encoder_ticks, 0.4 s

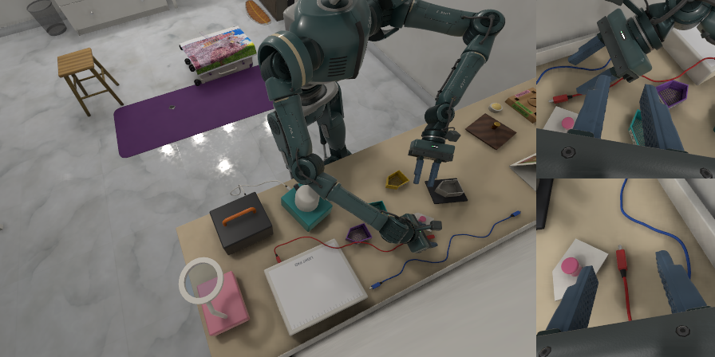R joints 46 17 -35 50 -102 56 -66, 651 -111 74, 38 67 -64, 89 -45 5, 56. L joints 92 25 -114 100 22 -19 -106, 532 -63 215, 50 -71 -50, -82 -57 0, 30. Torso joints 440. Base. Camera 584 -661 962, -43 28 -86, 62 78 -6
2574,2242,1653,2620,891,2683,1299,56,3099,2337,747,3191,2304,1833,846,30,440,0,0,2048

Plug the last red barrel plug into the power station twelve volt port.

2546,2218,1647,2630,854,2594,1360,56,3098,2337,747,3191,2303,1833,846,30,440,0,0,2048
